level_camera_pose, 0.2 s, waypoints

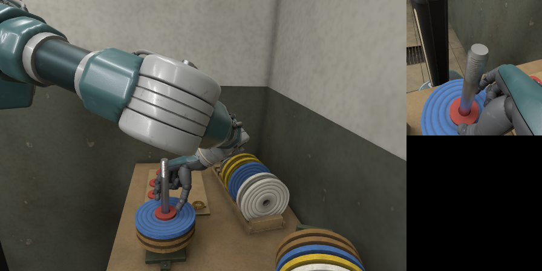R -73 384 546, -25 90 -36, -82 0 57, 35, tips 16 12 125, 15 81 126, 7 44 67, -10 42 59, -21 40 53. Base. Camera 527, 1 36 93, 100 -4 0
R482596386475590464418500557035t500500500i500500500m500500500r500500500l500500500 B500500500

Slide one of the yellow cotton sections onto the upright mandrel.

R484592390475590464418500557037t499499500m500500505r500500503l500500504
